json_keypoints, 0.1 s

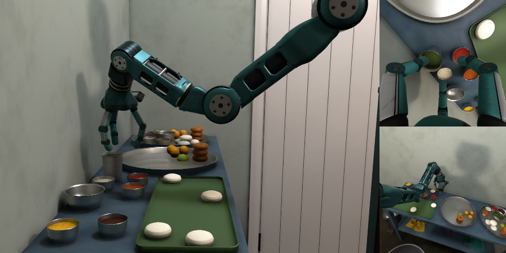R 615 -97 114, 0 0 -100, -55 84 0, 68, tips 0 -42 153, 37 21 152, -37 21 153. Base. Camera 343 953 323, 8 -99 -15, -100 -8 1
{"arm": {"points": [615.6, -96.3, 233.8, 639.4, -133.7, 113.8, 591.1, -59.8, 113.7], "thumb": [0.0, -42.3, 152.5], "index": [36.9, 21.3, 152.5], "middle": [-36.8, 21.3, 152.7]}, "base": [0.0, 0.0, 0.000]}

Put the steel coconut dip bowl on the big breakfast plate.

{"arm": {"points": [633.0, -47.9, 225.7, 661.8, -82.1, 105.9, 605.5, -14.2, 105.4], "thumb": [0.0, -42.2, 152.4], "index": [36.9, 21.4, 152.4], "middle": [-36.9, 21.4, 152.6]}, "base": [-0.2, 0.0, 0.000]}
